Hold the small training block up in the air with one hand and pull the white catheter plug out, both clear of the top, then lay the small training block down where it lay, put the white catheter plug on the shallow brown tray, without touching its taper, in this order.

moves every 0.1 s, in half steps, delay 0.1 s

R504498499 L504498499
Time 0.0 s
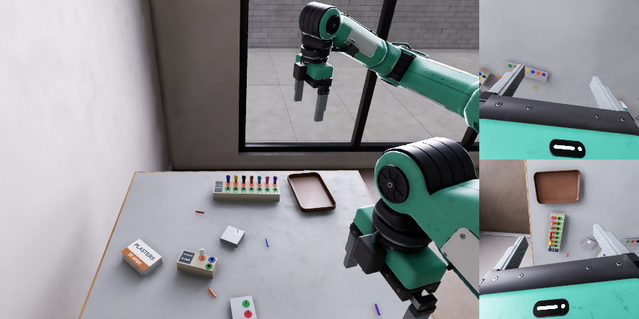C535 R545599448500600500529500404110e618585490 L548611319501600500528499404110e588571236

B499496497
B497485491
B494471482
R502502510 L502498510 B491458474
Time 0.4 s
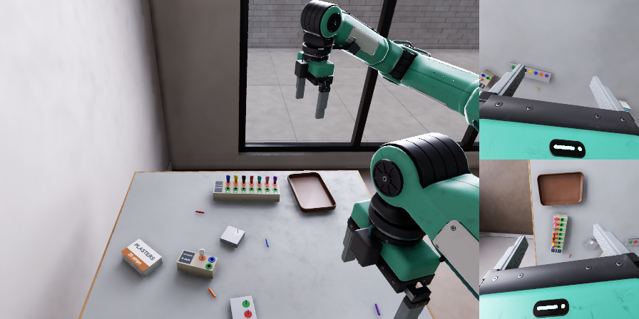C535 R549599460500600501525501403110e622585498 L547611331501600500524500403110e585571245

B489450468
B488446465
B488446465
B490451469
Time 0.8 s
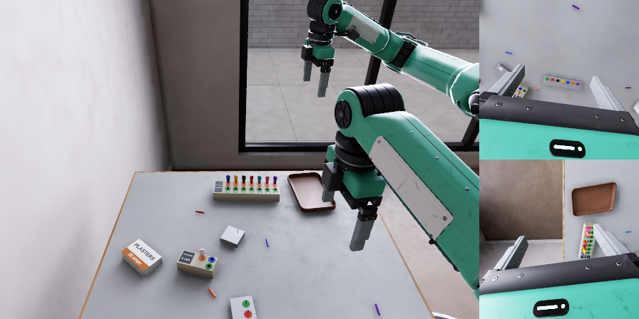C535 R559600494500600500516500401110e637585526 L546611366501600499515499401110e575571278

B492460474
B494472482
B497486491
hold
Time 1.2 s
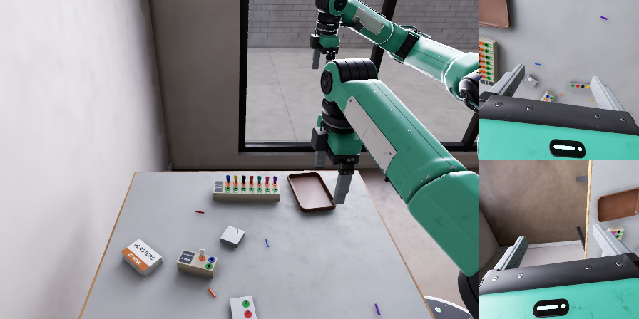C535 R567600513500600500511500401110e646585541 L547611386501600499510499401110e571571296

hold
hold
hold
hold
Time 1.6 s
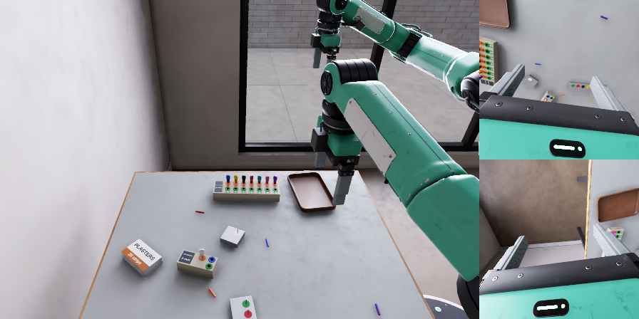C535 R567599512500600500511500401110e646585541 L546611385501600500510500400110e571571297

hold
hold
hold
hold
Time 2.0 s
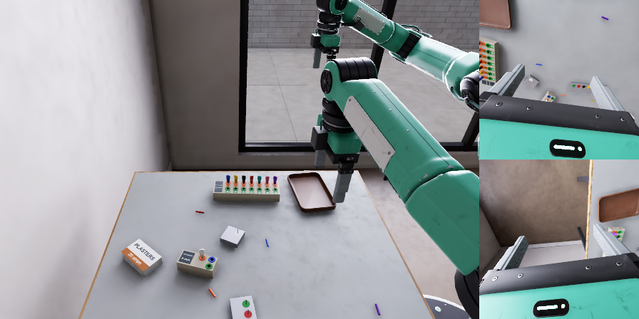C535 R567599512500600500511500401110e646585541 L546611385501600500510499401110e571571297

hold
hold
R504500499498502501500
R503504497496504500500
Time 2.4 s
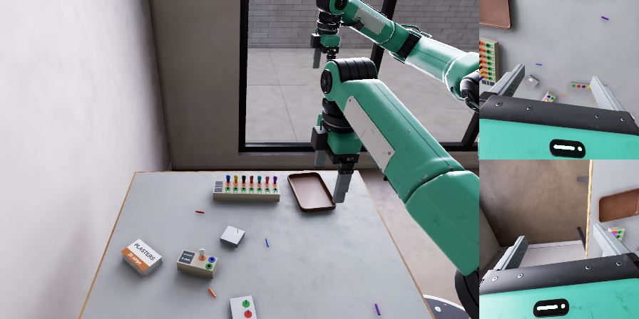C535 R567600512500600500510500401110e646585541 L546611385501600499510499400110e571571297

R501506497493506498500
R500510496491508499500
R502514495489510500500e499516498
R502518493487512499500e504522499
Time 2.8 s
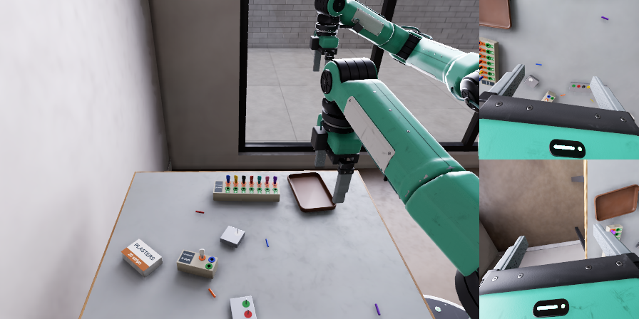C535 R567602512500600493504493400110e647588541 L546611385501600499510499401110e571571297

R499520492482514498500e501524497
R496522489480514497500e501524497
R494526485479516495500e494530496
R493526481476516494500e496534495
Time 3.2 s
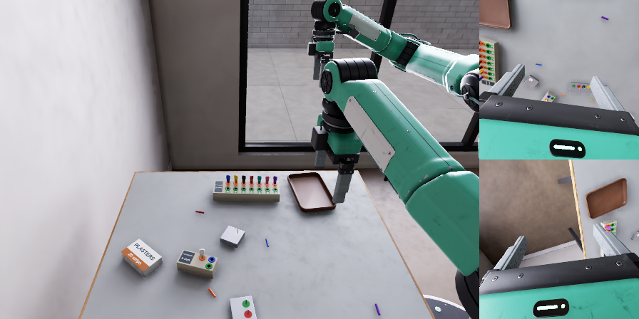C535 R565607510501598479493479403110e647594540 L546611385501600499510499400110e571571297

R489528476474516495500e493534494
R484530470472518494500e488536492
R481530462471518492500e486538491
R477528457469518491500e480540488
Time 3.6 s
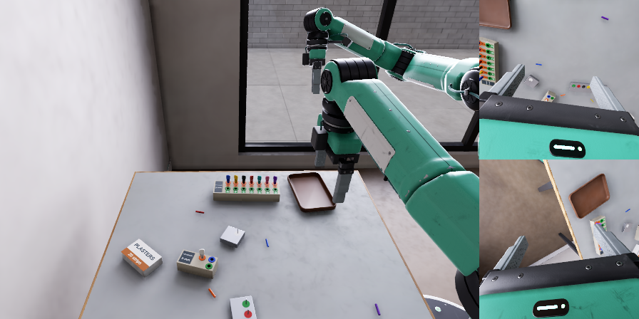C535 R561615503503590456477458412110e645602538 L546611385501600499510499400110e571571297

R473526452468516489500e475542486
R468524446470514488500e468542482
R465520436469514486500e461540481
R462514429468512484500e455540477
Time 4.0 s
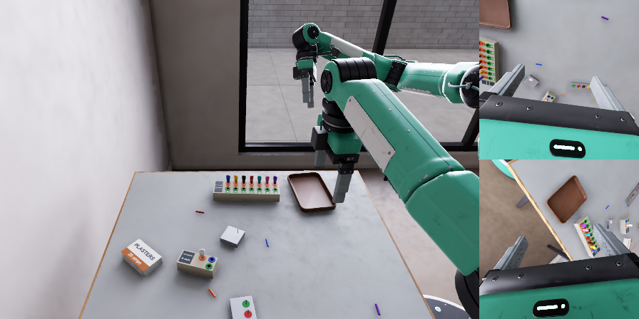C535 R555620493505579438465444425110e638611535 L546611385501600499510499400110e571571297

R461508425470510484500e449538474
R458502420472508483500e444532472
R457498416473506480500e439528470
R456492412475506480500e434522468
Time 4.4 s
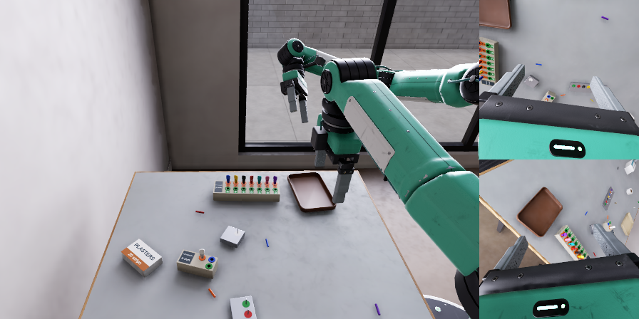C535 R545621477511563423452435441110e627618529 L546611385501600499510499400110e571571297

R457486410477504479500e434516468
R460482408479502478500e431510465
R463480405482498477500e428504463
R472484399486494473500e427500460
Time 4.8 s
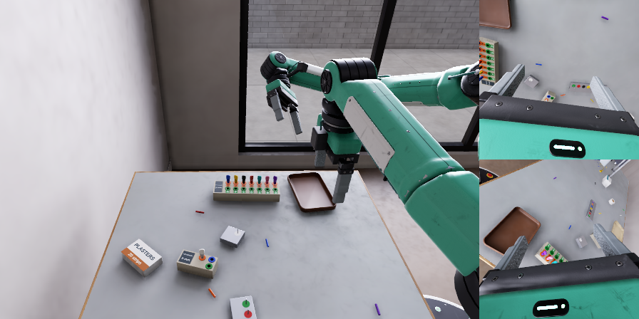C535 R536618457520547414441436451110e612620522 L546611385501600499510499400110e571571297

R479486395489490470500e428496457
R486486396491488471500e429490454
R490484401494490472500e434486457
R493484409499490475500e437480458
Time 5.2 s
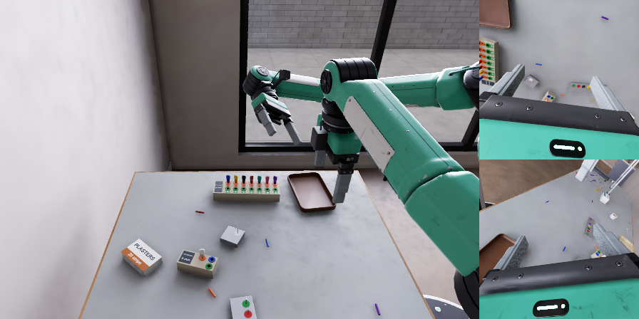C535 R531616433538534414431449449110e597617513 L546611385501600499510499401110e571571297

R496484416501490476500e439476459
R497482424504492477500e444474461
R498484432505492481500e451474463
R499484441507494484500e457474465
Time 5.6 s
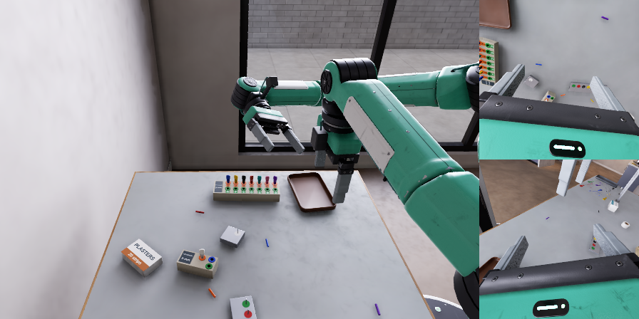C535 R530613419548530417427461444110e586612505 L546611385501600499510499400110e571571297

R500486449507494484500e463472469
R502488454508496486500e468474474
R501490463507496491500e474478476
R502492471506498493500e477482479
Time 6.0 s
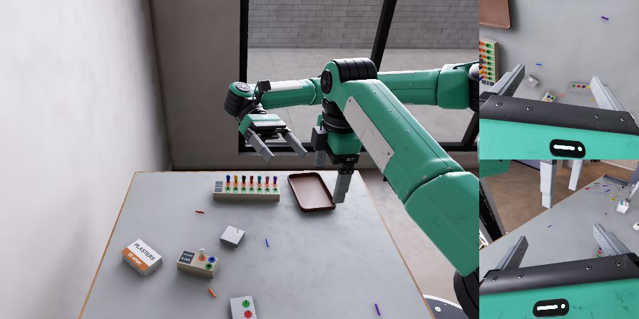C535 R530611410554529421426471439110e579606500 L546611385501600499510499400110e571571297

R502494478504498494500e483486483
R502494484503500497500e489490489
R503496490501500497500
hold
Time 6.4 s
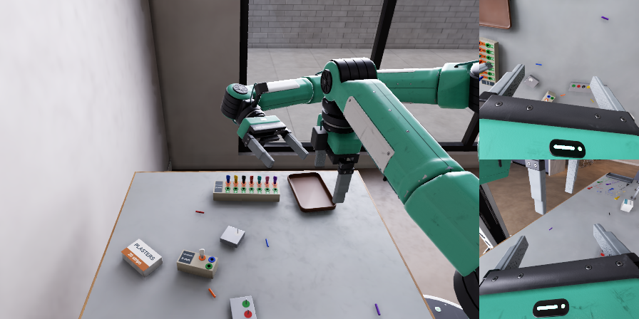C535 R529610406556528422426475438110e577604499 L546611385501600499510499400110e571571297

hold
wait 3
R504496499
R506494498
hold
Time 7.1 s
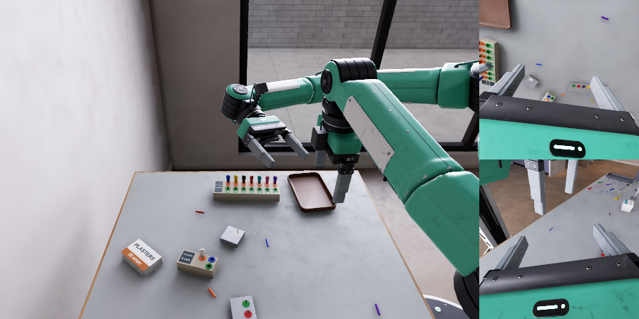C535 R530610406556528422426475438110e577604499 L546611385501600499510499400110e571571297

hold
hold
R501498497501500502460 L497502497503492501460
R501498497501500502460 L490508497506480500460
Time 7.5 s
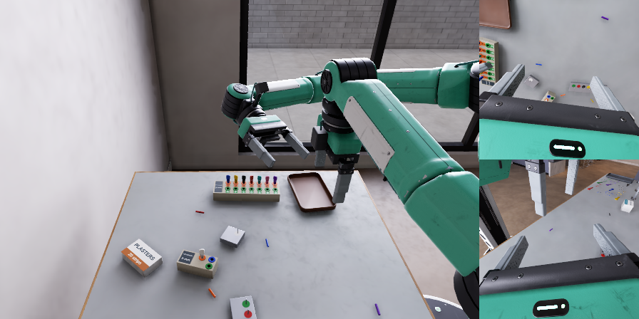C535 R530610406556529422426475438108e577604499 L546611385500600500512500401108e571571297

R503498497500500500460 L479518495512466498460
R503498497500500500460 L470526494516452498476
R502498499500500500460 L464532495519442499500
R502498499 L461532494519440499500
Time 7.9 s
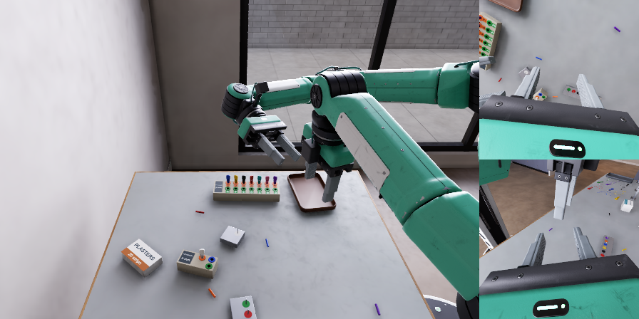C535 R530610406556529422426475438028e577604499 L539618384499599512549511414062e571577292

L459532494521438498500
L459532494522438500500
L459532494520438501500
L459532492519438499500
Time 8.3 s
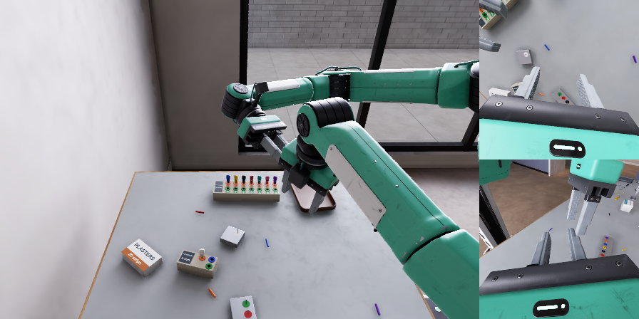C535 R530610406556529422426475438028e577604499 L530624383493597523579520442062e573584287

L459532492521440498500
L456532491521440498500
L456532491521438498500
L456530491520438501500
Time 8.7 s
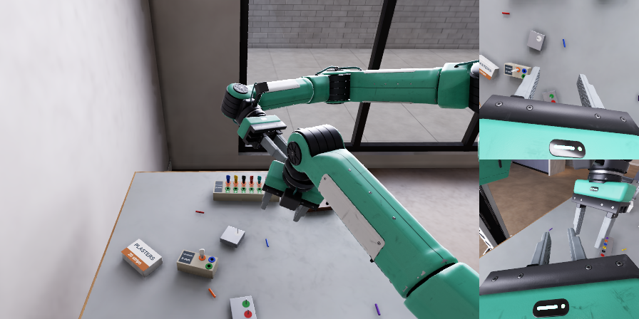C535 R530610406556529422426475438028e577604499 L521632382481593532596524487062e575591283

L458530491520438501500
L458532491521438498500
L457532489521438498500
L457532489519438499500
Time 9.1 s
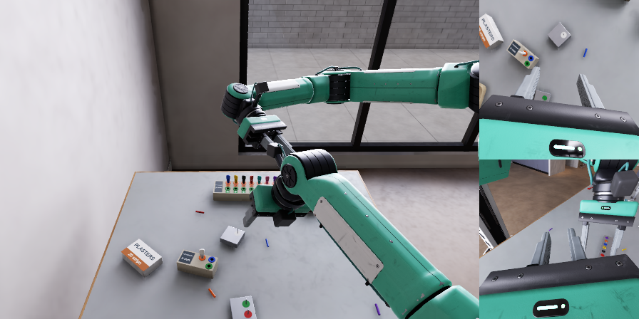C535 R530610406556529422426475438028e577604499 L511639380467589533591521535062e576598283

L456530487519438499500
L458532486522438500500
L458532486522440500500
R503498497 L459532488519440499500
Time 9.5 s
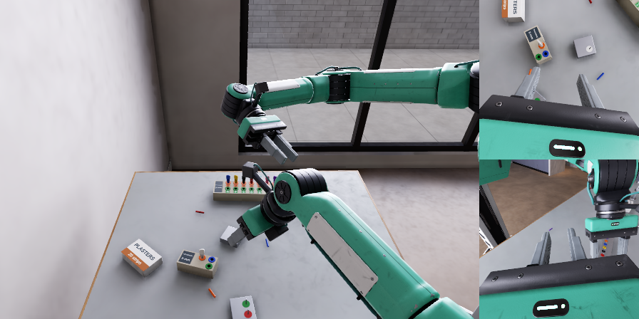C535 R530610406556529422426475438028e577604499 L500647378452584526562511578062e577605285

L461530487519440499500
L463528488517444500500
L475520490513458499500
L484510493509474501500
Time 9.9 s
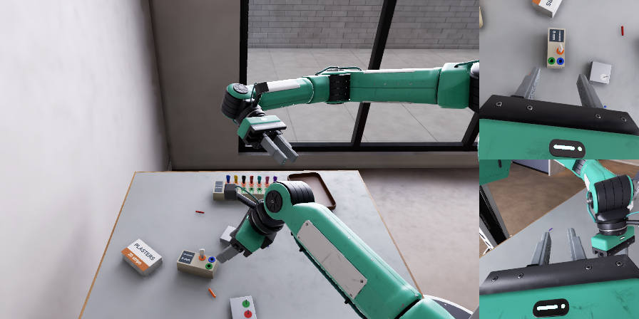C535 R530610406556529422426475438028e577604499 L493653376446582517533502595062e577611290

R503498497503500501500 L494504496504488500500
hold
R502498499500500500500
hold
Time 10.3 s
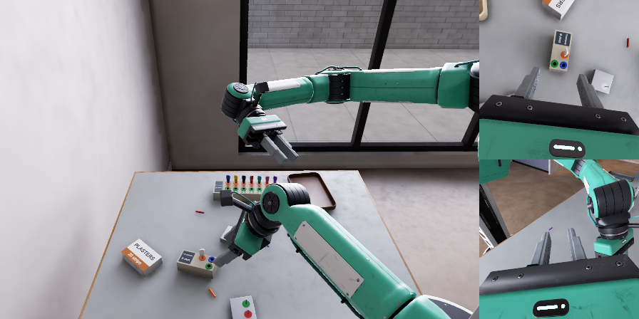C535 R530610406556529422426475438028e577604499 L492654376445582516527500596062e577612291

hold
hold
L503496497
L505496496
hold
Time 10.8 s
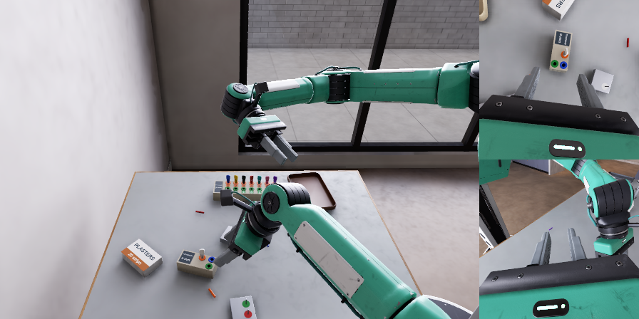C535 R529610406556529422426475438028e577604499 L492653375445582516528500596062e577612291

hold
hold
L498510501
L494524502
L487548505
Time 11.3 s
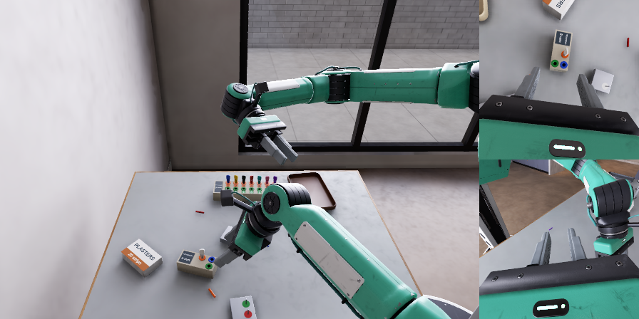C535 R530610406556529422426475438028e577604499 L492656376445582516528500596062e577613292

L481562507
L477564507
L475552507
L479538506
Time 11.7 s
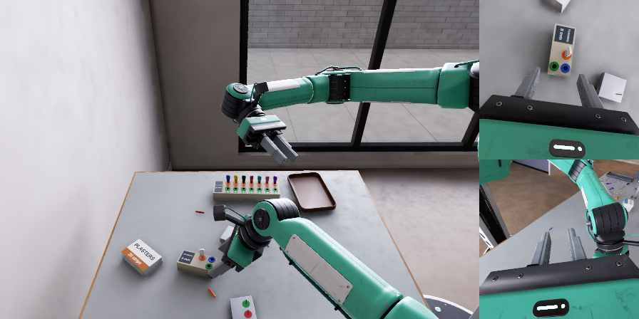C535 R529610406556529422426475438028e577604499 L487668377445582516528500596062e578618298

L484524504
L492510501
hold
hold
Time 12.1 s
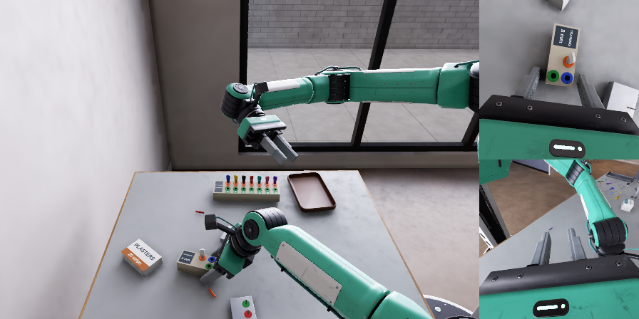C535 R529610406556529422426475438028e577604499 L484673378445582516528500596062e578619301

L503496497500500500460
L503498497500500500460
L502498499500500500460
L502498499500500500460
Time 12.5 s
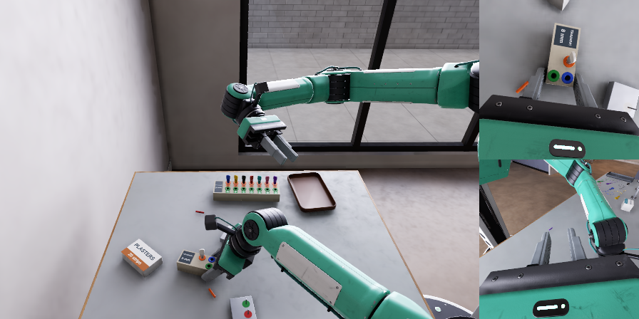C535 R530610406556529422426475438028e577604499 L484673378445582516528500596040e578619301

hold
hold
R502500495 L501484497
R503502490 L506466498
R503506486 L513444495500506504500
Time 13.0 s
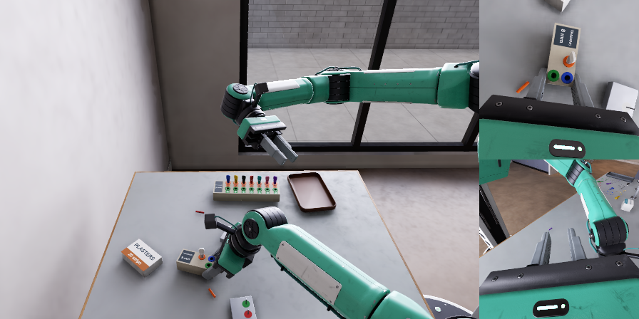C535 R529610406556529422426475438028e577604498 L484670378445582516528500596040e577618301

R504510481 L527436492498516507500
R503514473 L540446487497526510500
R502518467 L548464486496532512500
R503522463 L552476484497534514500
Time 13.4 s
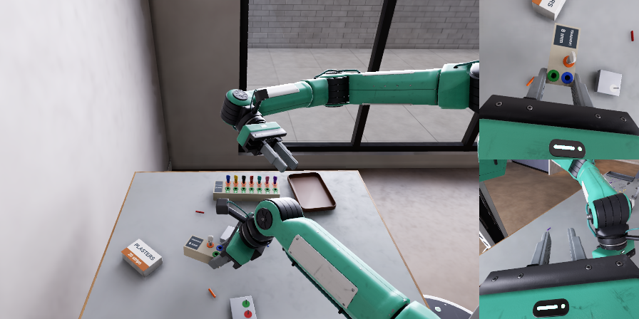C535 R529613400556529422426475438028e576606495 L491659376443579523543505590040e579615289

R502526461 L554478486497536514500
R501528459 L554476484494536513500
R502528456 L554476484494534513500
R502526456e483508468 L554476486497534514500
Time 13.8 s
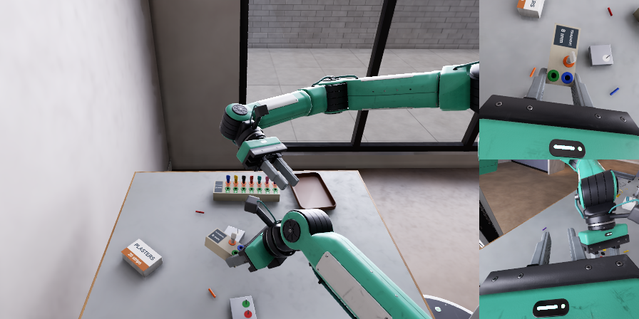C535 R529621391556529422426475438028e573610490 L504654372443573537566514574040e584614275

R502526456 L554476486497536514500
R501526457 L554476486496536512500
R501528459 L554476486496534512500e524476450
R501524463 L556476485497534514500e526474449
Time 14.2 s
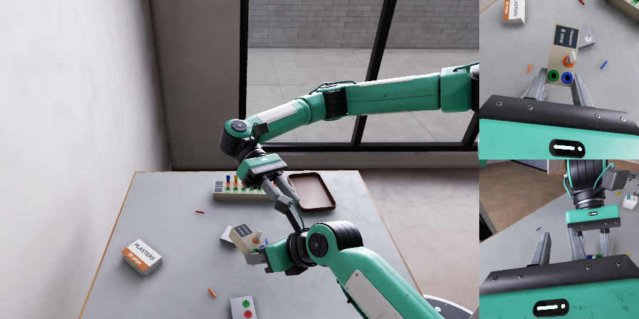C535 R529626383556529422426475438028e571612484 L514650370447570548580522557040e590610263

R502522467 L556476485495534515500
R503518473 L554476486496534512500
R503512480 L549480488495532510500
R501506487 L535484491497524510500
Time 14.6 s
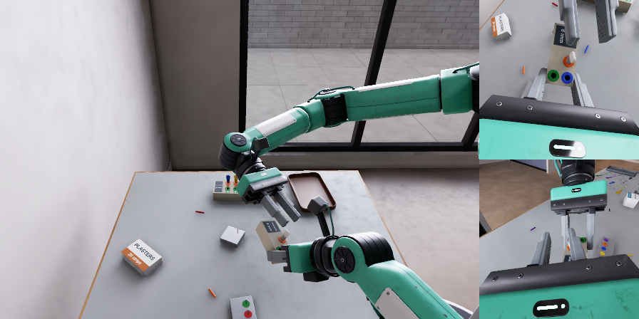C535 R529630377556529422426475438028e570614479 L525645366453567558588531535040e595605253

R501504491 L523488493498514505500
L514494497501506502500
hold
L502500499500500500500
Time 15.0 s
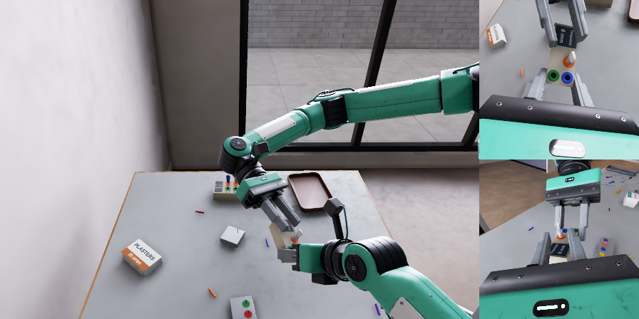C535 R529631376556529422426475438028e569614478 L528644366456566561590534529040e597604251

hold
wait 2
R503498501 L501498502
L501498504
hold
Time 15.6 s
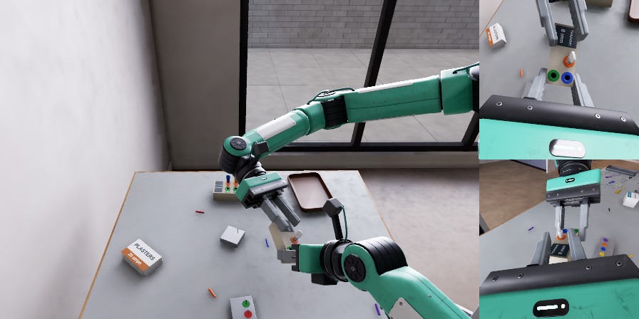C535 R529631376556529422426475438028e570614478 L528644366456566561590534529040e597604251

R503498501
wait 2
R509494495498500501500
R515490488496502501500
R521492481496504501500
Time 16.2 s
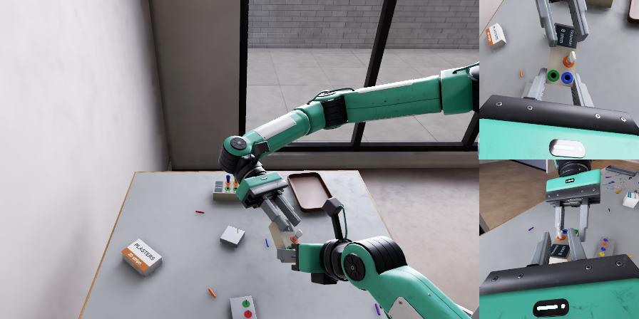C535 R530630375555528421425474439028e570615479 L528644366456566561590534529040e597604251

R523496476496504501500
R519500478
R513502484
R507500491 L502498499
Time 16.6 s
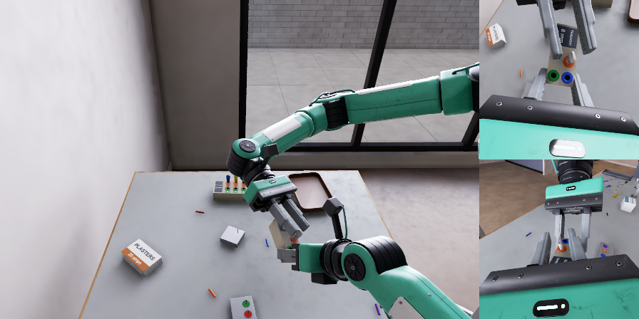C535 R533630371554527420425473440028e571617479 L528644366456566561590534529040e597604251

hold
R503498501
R503498501500500500472
hold
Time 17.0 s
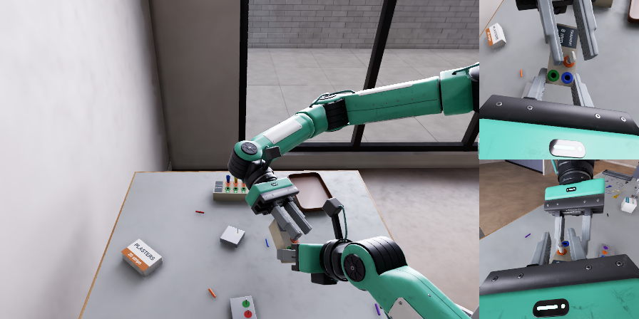C535 R533630370553527420424473440013e571617479 L528644366456566561590534529040e597604251

hold
hold
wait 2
R504492500
R508484499
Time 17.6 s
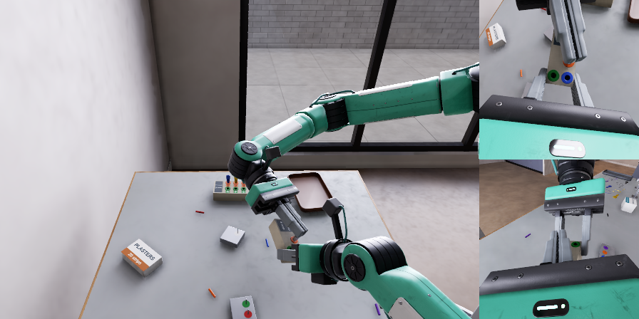C535 R534630370553527420424473440001e571617479 L528644366456566561590534529040e597604251

R513478499
R513472499
R508468503
R502474510e497482508
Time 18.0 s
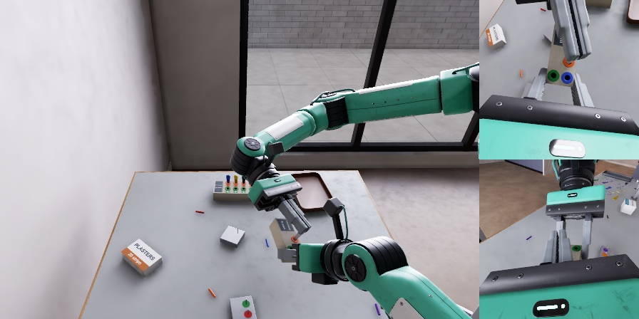C535 R535625370553527420424473440001e571615480 L528644366456566561590534529040e597604251

R498478518e497484508
R493482520
R494490513
hold
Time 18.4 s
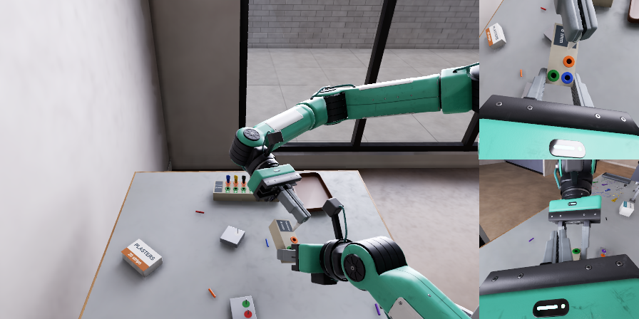C535 R534622374554527420425473440001e571613482 L528644366456566561590534529040e597604251

hold
hold
hold
R507504512503500503500 L494502502502496499500
R513514527509500507500 L483506506502488495500
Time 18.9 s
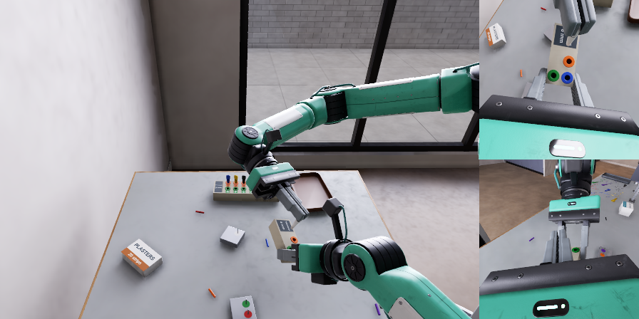C535 R534622374553528420425473440001e571612483 L527644366455566561589533530040e597604251

R522528552519500510500 L466514513503476490500
R531538574527500513500 L451522517504468488500
R534546588530500516500 L441528519505460485500
R535548591532500518500 L434530519507456484500e464526563
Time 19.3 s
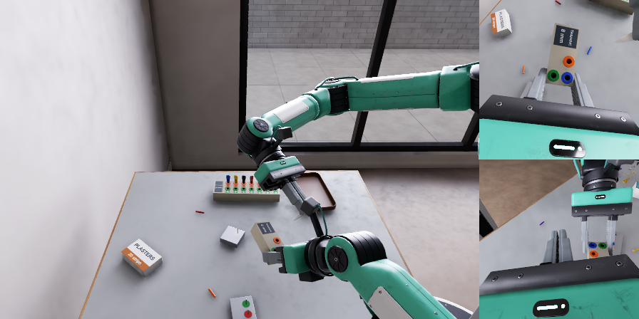C535 R540631388549547426427477436001e577608496 L517650369449569552583524550040e591609260

R536550593532500518500 L433530520507454484500e463528572
R536548593532500518500 L432530518507454484500e465526576
R535548591532498518500 L434532519506454483500
R535548591534498517500 L434532519504454483500
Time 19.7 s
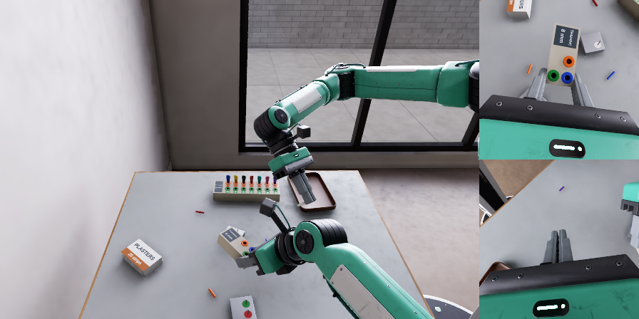C535 R547642408541569440429483431001e586602510 L502657373443574536564512576040e584614275

R536548593534500517500e542470548 L434532519504454483500
R536548593534500517500 L436532516507454484500
R536546593533500519500 L444532515505458485500
R535544591532500518500 L453534512504466488500
